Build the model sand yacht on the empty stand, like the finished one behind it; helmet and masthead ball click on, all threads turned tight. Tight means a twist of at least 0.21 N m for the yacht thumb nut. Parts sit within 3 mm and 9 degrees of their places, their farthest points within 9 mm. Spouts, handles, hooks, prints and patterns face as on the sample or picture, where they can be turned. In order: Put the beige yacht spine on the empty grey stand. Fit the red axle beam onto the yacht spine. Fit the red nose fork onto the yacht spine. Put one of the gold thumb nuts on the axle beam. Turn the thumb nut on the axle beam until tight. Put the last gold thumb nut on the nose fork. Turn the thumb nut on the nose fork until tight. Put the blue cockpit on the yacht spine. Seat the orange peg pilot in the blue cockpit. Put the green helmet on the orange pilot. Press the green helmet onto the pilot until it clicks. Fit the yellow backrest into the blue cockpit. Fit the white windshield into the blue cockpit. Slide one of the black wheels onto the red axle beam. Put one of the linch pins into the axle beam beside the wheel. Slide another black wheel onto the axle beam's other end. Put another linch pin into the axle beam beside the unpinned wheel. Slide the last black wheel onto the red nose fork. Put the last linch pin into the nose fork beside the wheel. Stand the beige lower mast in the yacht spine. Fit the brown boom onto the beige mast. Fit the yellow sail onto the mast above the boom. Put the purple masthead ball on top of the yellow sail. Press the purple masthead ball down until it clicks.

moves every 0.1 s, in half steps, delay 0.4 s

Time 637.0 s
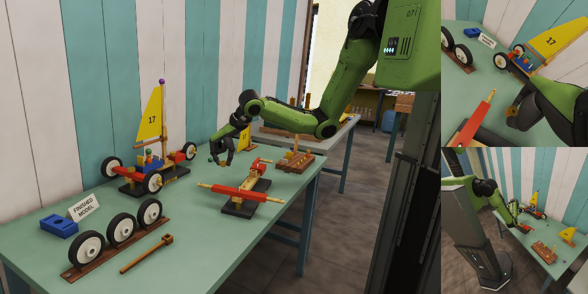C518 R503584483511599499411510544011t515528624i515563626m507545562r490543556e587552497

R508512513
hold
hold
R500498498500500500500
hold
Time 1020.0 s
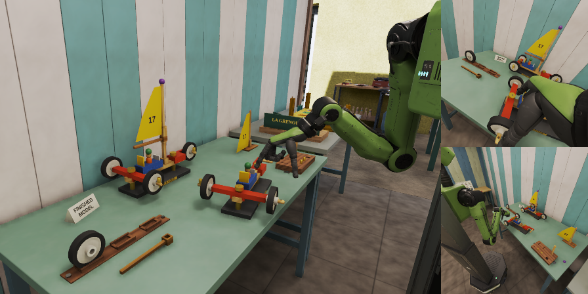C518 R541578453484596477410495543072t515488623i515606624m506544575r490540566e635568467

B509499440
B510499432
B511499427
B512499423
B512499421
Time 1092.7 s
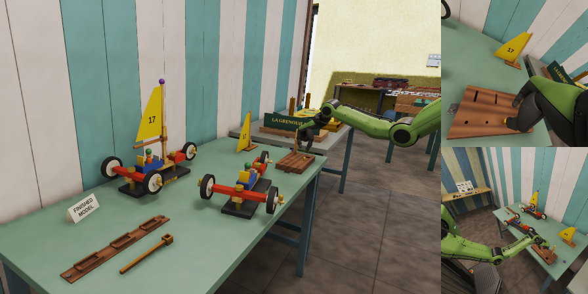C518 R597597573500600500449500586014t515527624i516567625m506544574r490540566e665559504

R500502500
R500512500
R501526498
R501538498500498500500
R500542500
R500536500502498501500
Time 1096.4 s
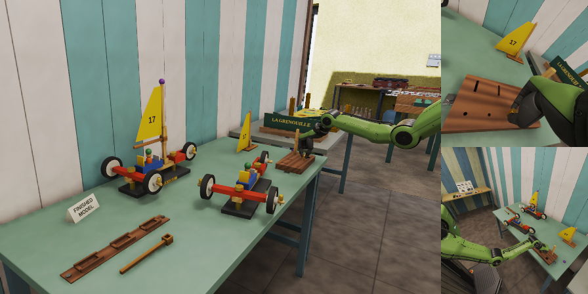C518 R599607574500600500449500586001t515535624i516559625m507544564r490541556e666561504

R497432505
R496418502501502498500
R497406501
R498402499
R501408498500502500500
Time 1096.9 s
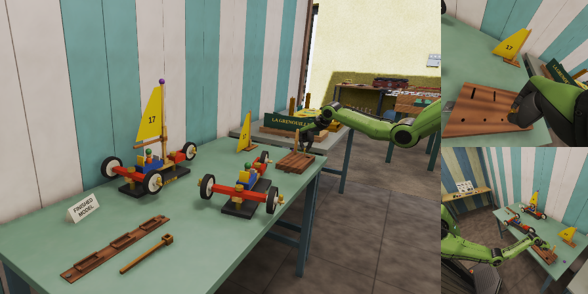C518 R598598574500600500450500587002t515535624i516559625m507545562r490542556e666560505

R502424497
R504444498
R503460499498500499500
R501480498
R500492500500500500500
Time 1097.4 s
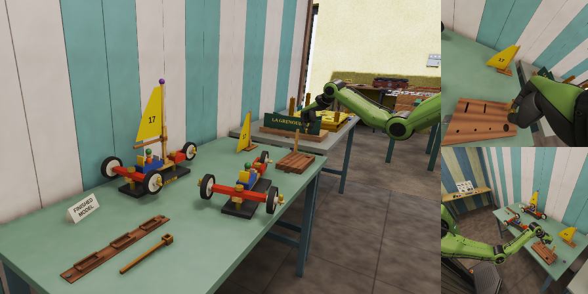C518 R598576575500600501451499587002t515535624i516559625m507545562r490542556e663554509

hold
hold
B500500502
B500500509
B499500520
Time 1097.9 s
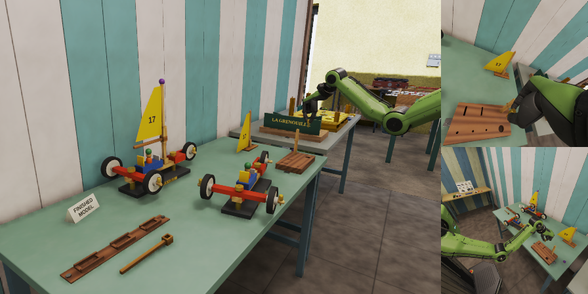C518 R598565574500600501452500588002t515535624i516559625m507545562r490542556e661551511

R497500498 B499500532
B499500542
B499500551
R498500499 B498500559
B498500567
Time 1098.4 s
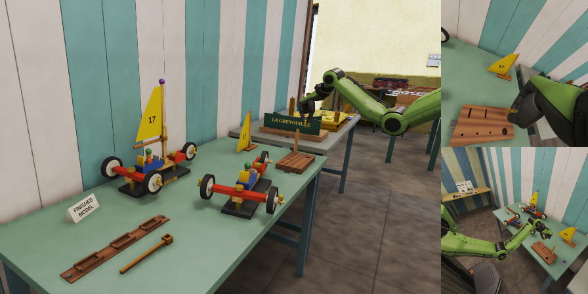C518 R593565571500600501449500586002t515535624i516559625m507545562r490542556e658551510

B497500572
B497500577
R499500498 B497500579
B498500582
B498500582
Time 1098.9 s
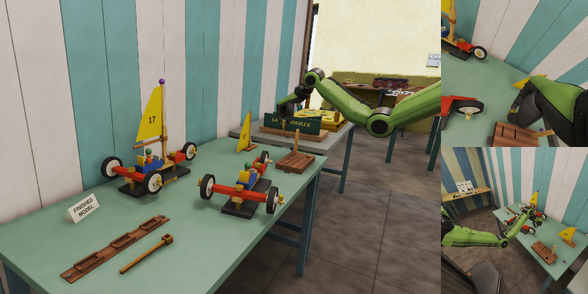C518 R562565547500600501432500573002t515535624i516559625m507545562r490542556e640551502

B498500581
R501498497500500500500 B497500578
B497500574
R502498499 B498500568
B499500561
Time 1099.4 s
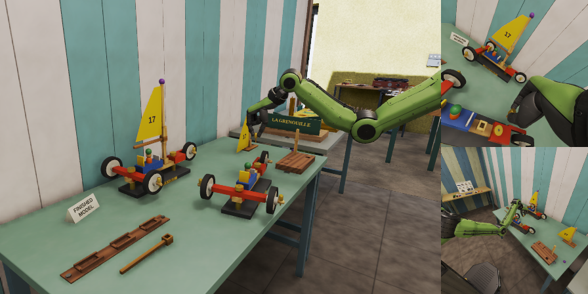C518 R529565503500600501413500550002t515535624i516559625m507545562r490542556e617551484

B499500553
B498500545
R500500502 B498500535
B499500524
R500500502 B500500513
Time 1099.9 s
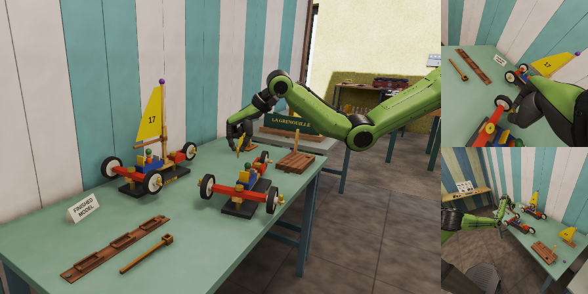C518 R512565460500600501404500527002t515535624i516559625m507545562r490542556e601551463

R500500502
hold
hold
hold
hold
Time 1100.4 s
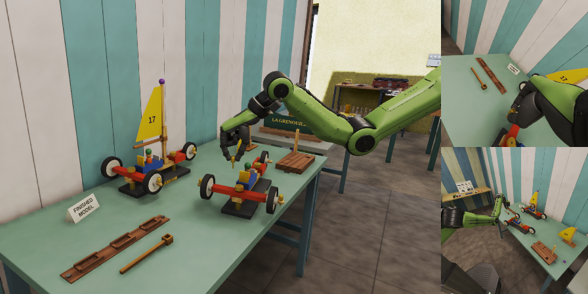C518 R508565443500600501401500517002t515535624i516559625m507545562r490542556e596551452

R503496516500506500500
R507492535500512498500
R511496557500520496500
R514502569500526496500
R519508581499532494500
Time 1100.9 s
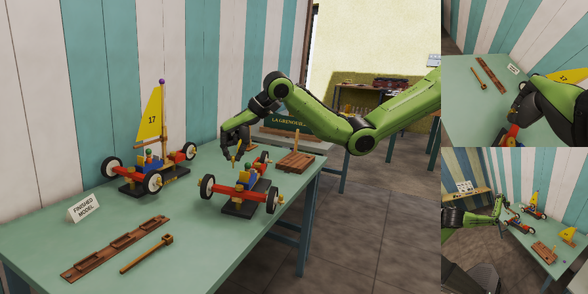C518 R508565443500600501402500518002t515535624i516559625m507545562r490542556e596551452

R522508586499536494500
R526510590500538496500
R528510588500536496500
R528508586502536498500
R528508584502536498500
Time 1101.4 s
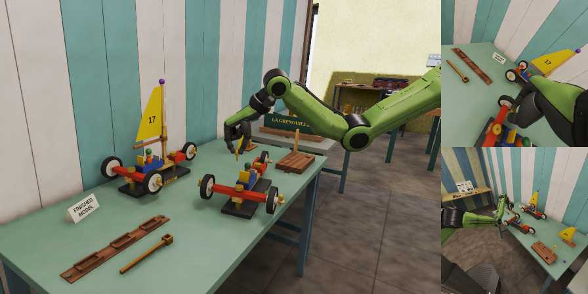C518 R512565460504600500408504539002t515535624i516559625m507545562r490542556e597550461

R529508580502536498500
R531508579502536500500
R533506577502538500500
R533504575502536502500
R533506573504536502500
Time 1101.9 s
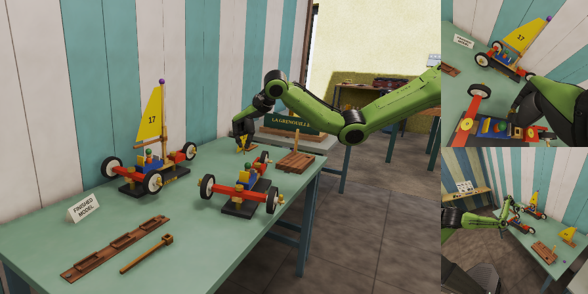C518 R519568482506600498427505568002t515535624i516559625m507545562r490542556e601550474

R535506571504536502500
R534504569504536502500
R534506565504536504500
R534506563504536504500
R536508561504536504500
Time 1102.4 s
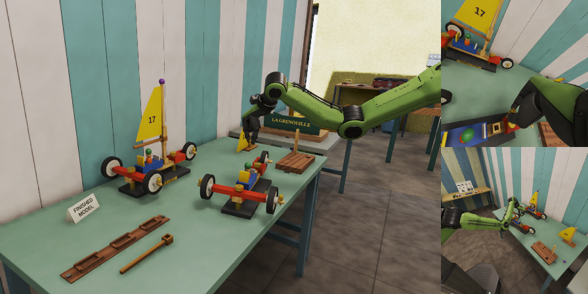C518 R527569502504600499453503588002t515535624i516559625m507545562r490542556e606548485

R536510559506536503500
R535514557506536503500
R535518553506536503500
R537522549504536504500
R538532543504536504500
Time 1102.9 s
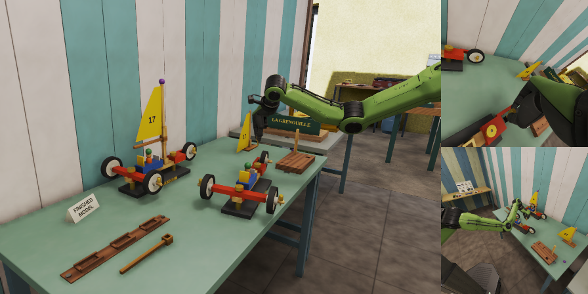C518 R536571519501600502485499599002t515535624i516559625m507545562r490542556e610546493

R536538537504536502500i502491497r500501500
R533546527502532502500
R530550517500528500500
R523546506500520498500
R516536499500514498500
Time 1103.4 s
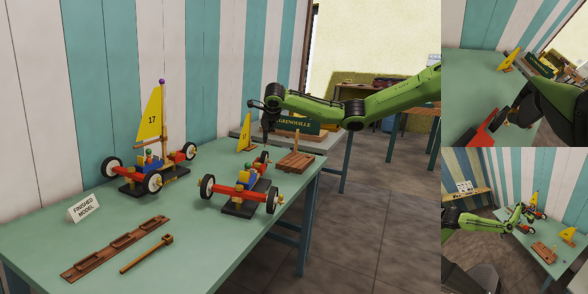C518 R544577531499600506515495599002t515535624i516559625m507545562r490542556e614544498

R508520497
R504506500500502500500
R500500500
hold
hold
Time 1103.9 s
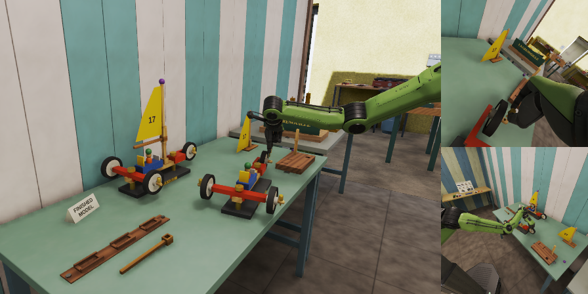C518 R551589535500600506537495593002t515535624i517558625m507545562r490543556e615547497

hold
R500498498
hold
R500498498
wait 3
R500504500498500498500
R502508500
R502510500498498498500
R502510500
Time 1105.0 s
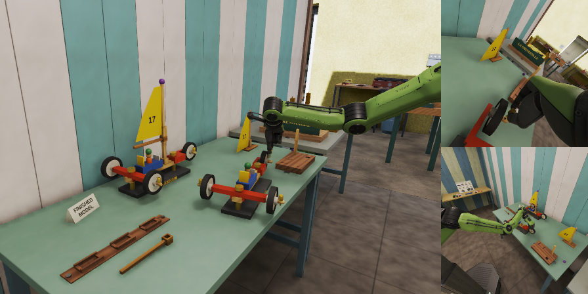C518 R551589535500600506538495593002t515535624i517558625m507545562r490543556e615547497

R500510500
R500510498500498500500t502508498
R500510498
R500510500500498500500
R500510500500498500500
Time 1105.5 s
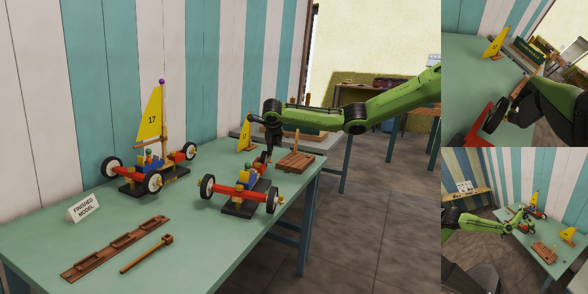C518 R551592535502600504537495593002t515535624i517558625m507545562r490543556e615547497

R500508500
R500508500500498500500
R500510498500498500500
R500510498500498500500
R500510500500498500500
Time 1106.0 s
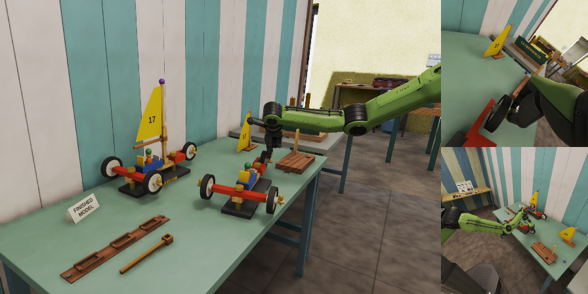C518 R551594535502600504535496594002t517535624i517558625m507545562r490543556e615548496

R500506500500498500500
hold
hold
Ri500492497
Rt500504499i500496499
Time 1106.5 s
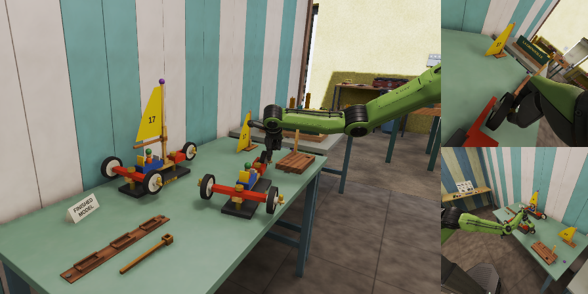C518 R551597535502600504533496594002t517535624i517558625m507545562r490543556e616549496

Rt500499500i501500500
Rt500498500i501502500
Rt500497500i500503500
Rt500496500i499504500
Rt500493500i499507500m500499503r500499503
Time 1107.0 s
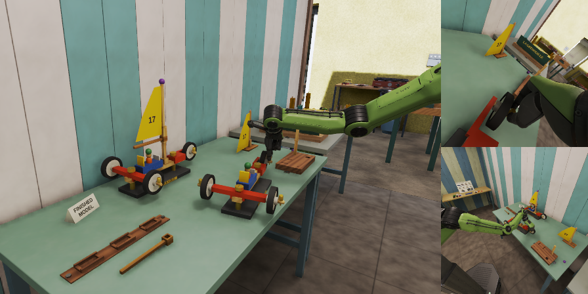C518 R551597535502600504533496594002t517535624i516559625m507545562r490543556e616549496

Rt499494500m500499504r500497506
Ri499504500m500498508r500497507
Rm500499507r500499506
Rm500500506r500500504
Rr500500503
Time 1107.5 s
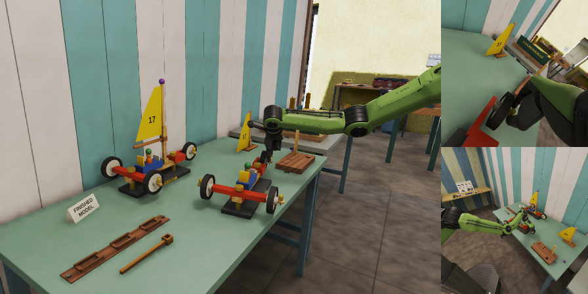C518 R551597535502600504533496594011t516528624i516565625m507544564r490543557e616549496

Rt499500500m500500502
Rm499500502
hold
hold
R500488500
R500470500502502500500
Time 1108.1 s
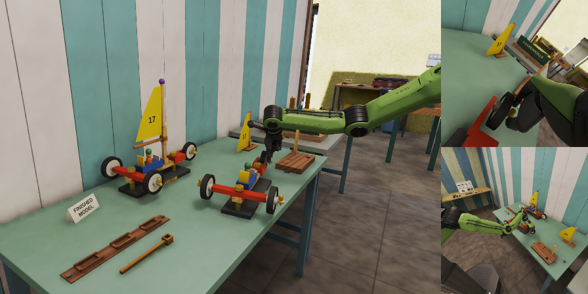C518 R551597535502600504533496594015t516526624i515568625m507543573r490540565e616549496

R496446498502500498500
R491428495500498498500
R480426484498488498500
R467436471496474500500
R458450462494466501500
R456462460494464501500
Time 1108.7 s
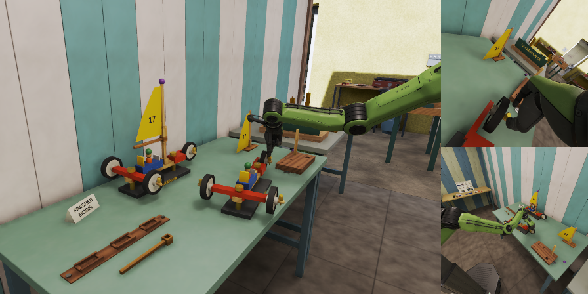C518 R551589535502600505533495594015t515526624i515568625m506543574r490540566e615547497

R460470461496466500500
R467474467498470502500
R473480472498476502500
R480486480498482500500
R487492487500490500500
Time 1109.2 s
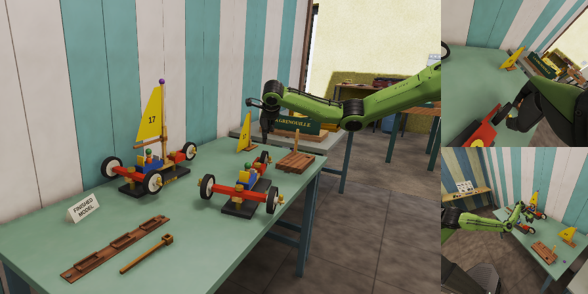C518 R542576528502600502512498599015t515526624i515568625m506543574r490540566e612544497

hold
hold
R500500500500500500500
hold
B501500499
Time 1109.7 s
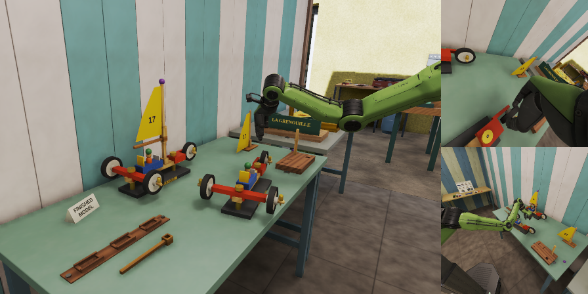C518 R536571521501600501492499600015t515526624i515568625m506543574r490540566e610544494

B503500493
B509500481
B515500467
R498502502 B521499454
R498502502 B525499443
B529498435
R500500502 B532498429
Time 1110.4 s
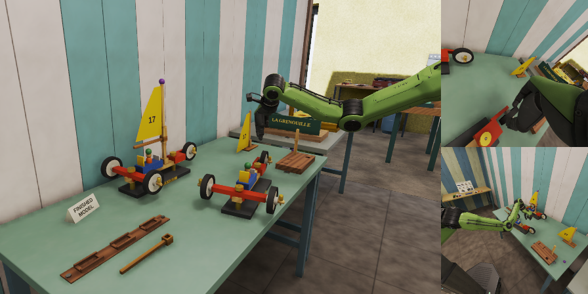C518 R537571524500600501494499600015t515526624i515568625m506543574r490540566e610544496

B535498425
B536497423
R500500500 B536497422
B534497426
B531498432
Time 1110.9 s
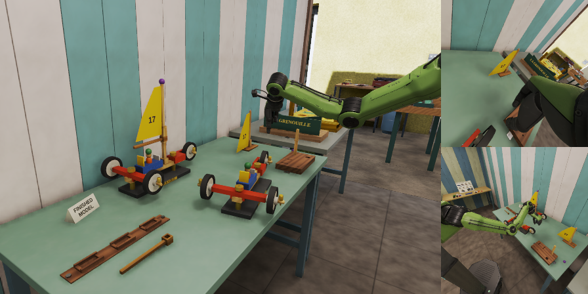C518 R549571549501600501512499599015t515526624i515568625m506543574r490540566e617544509

B528498439
B524498448
R500500497 B519499459
B513499471
R500498497 B507499484
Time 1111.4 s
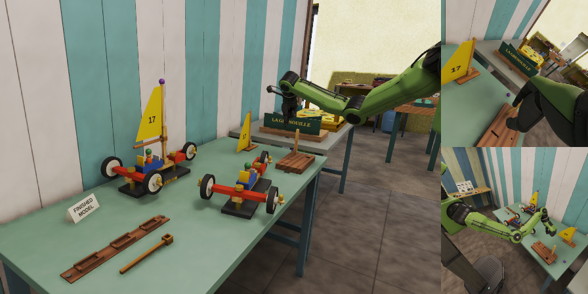C518 R578571583501600500542499591015t515526624i515568625m506543574r490540566e628544523

R499496496
hold
hold
hold
hold
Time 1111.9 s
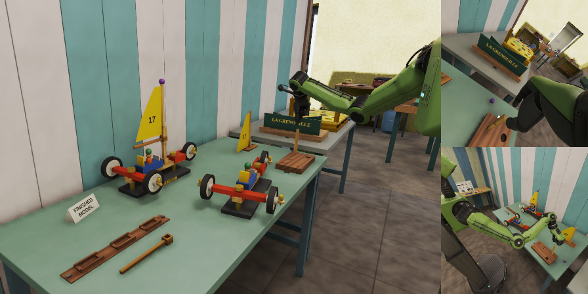C518 R593571595501600500554499584015t515526624i515568625m506543574r490540566e636544529

R499500501t500497500i500503500 B500500500
hold
hold
R499500499500500500500
hold
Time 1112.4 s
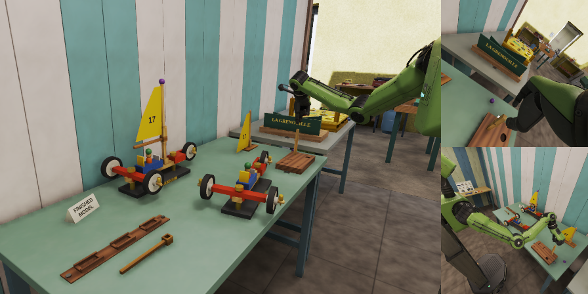C518 R593571595501600500554500584015t515526624i515568625m506543574r490540566e636544529

R500500500
R500502500
R500516500
R500532500
R501544501
R501550501501500501500
R500546500
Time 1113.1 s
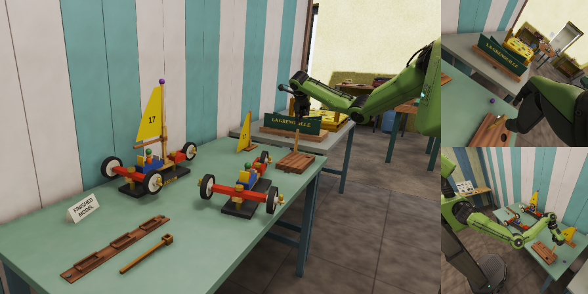C518 R593571595500600500554500584019t515523624i515571625m506543574r490540566e635544529

R499534499
R499518499
R500506500500500500500
hold
hold
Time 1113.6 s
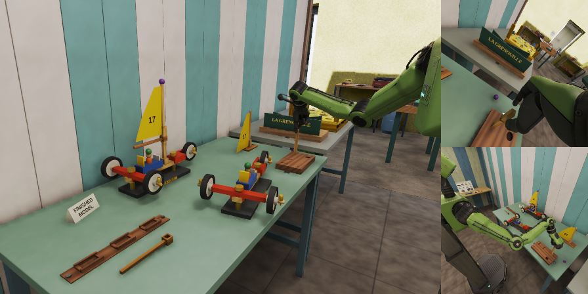C518 R593583595500600500554500584019t515523624i515571625m506543574r490540566e636548527

Rt500505500i499497500
Rt500506500i499496500
R499496499i500495500
Rt500505500i500495500
R500498500t500504500i500495500
Rt500501500i500499500
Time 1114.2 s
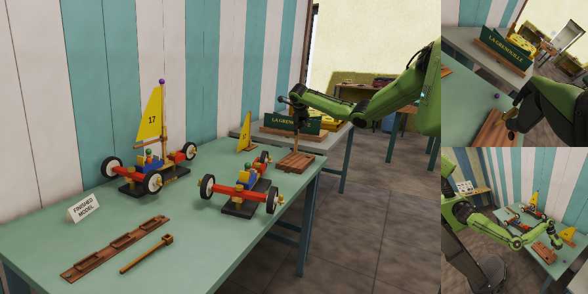C518 R593584595499600500553500585016t515525624i515570625m506543574r490540566e637548526

Rt501506498i501493498m500500499r500500499
Rt500501500i500498500m500501500r500500501
Rt501506499i501493499m500500499r500500499
Rt501511497i502489497m500500497r500500497
Rt500501501i500499501m500500501r499500500
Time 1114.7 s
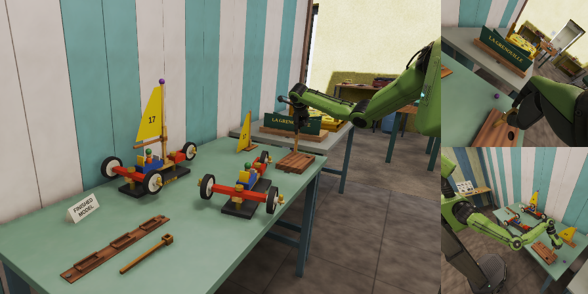C518 R593584595499600500553500585008t515531624i515564625m506543574r490540566e637548526

Rt500501500i500499500m500500501r500500501
Rt500509497i501491497m500500499r500500499
Rt502517494i503483493m500500497r500500497
Rt502517493i503483493m500500497
Rt502518493i503482493m500500497r500500497
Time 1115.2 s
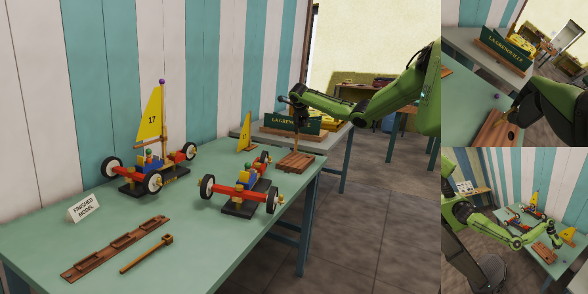C518 R593584595499600500553500585001t516535624i516559625m506543572r490540564e637548526

Rm500500497r500500497
Rm500500497
Rm500500497r500501497
R500498500
R500488500m500500497r500501498
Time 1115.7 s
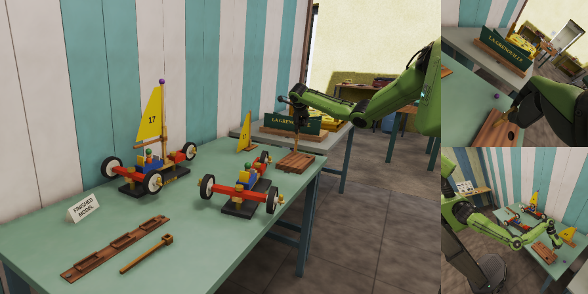C518 R593584595499600500553500585000t516537623i517558625m506544570r490540561e637548526

R499476501
R499468501m500501497r500501498
R497468497
R492466494499496499500
R482462489497492500500
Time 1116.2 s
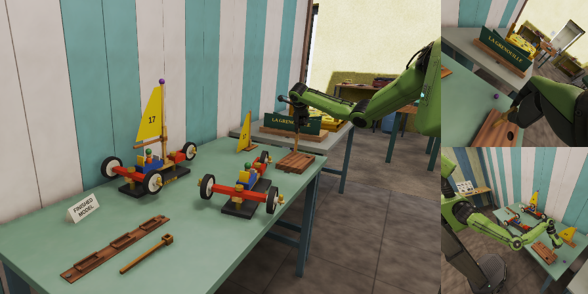C518 R593583595500600500554500584000t516536624i518558625m506544565r490541558e637548527

R466458477497484500500t503517494r500501500
R449458465499474501500
R437456455499466501500
R433458448497462500500
R436460445497462500500t504517494
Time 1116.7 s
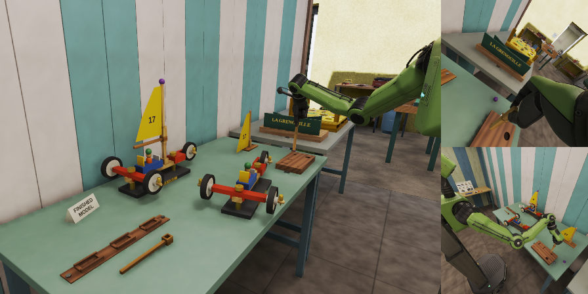C518 R591573594500600499550501586000t515537623i518558625m506545563r490542556e635546528

R439460445499462501500
R440460444501462501500
R443462441503462503500
R445460440504462502500
R450460440504462502500
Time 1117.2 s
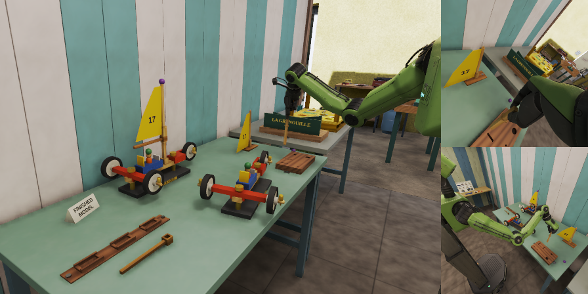C518 R575562581500600498520502598000t516537624i518558625m506545563r490543556e628547525

R453460440506462500500
R457460439507462502500
R463462442507466502500
R471466451507472502500
R477474464504478502500
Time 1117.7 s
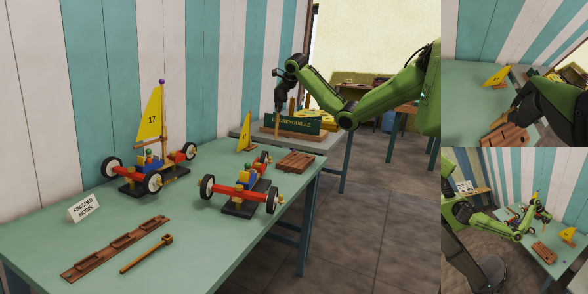C518 R561552566499600501485499599000t516536624i518558625m506545563r490543556e621549521

R484484474504484502500
R492492486t504517493
hold
hold
hold
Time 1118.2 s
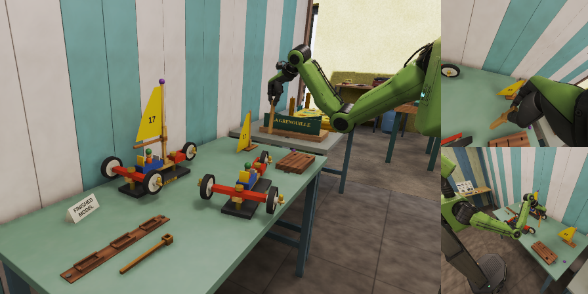C518 R553543554497600507460492591000t516536624i518558625m506545563r490543556e614551516

B499500505
B498500518
B496500533
R497500497 B496500538
B496500529
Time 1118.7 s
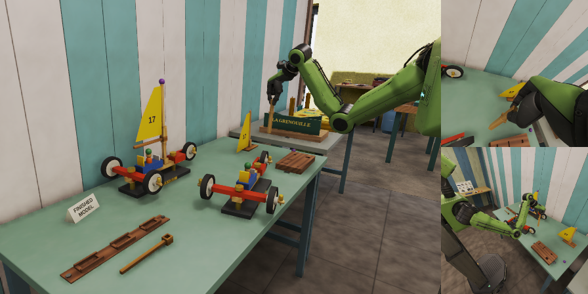C518 R552543553496600507458492590000t518537623i518558625m506545563r490543556e613551515

hold
R502500503
hold
R500500500
hold
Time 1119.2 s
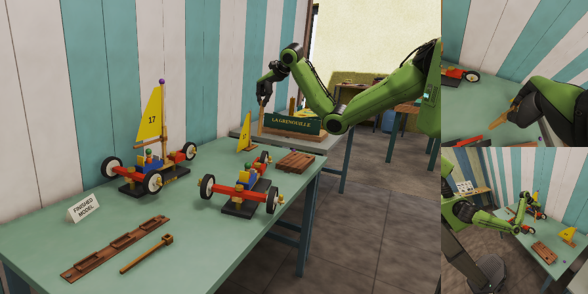C518 R541543542495600507449492586000t518537623i518558625m506545563r490543556e605551510

hold
hold
hold
hold
R496504488500494500500
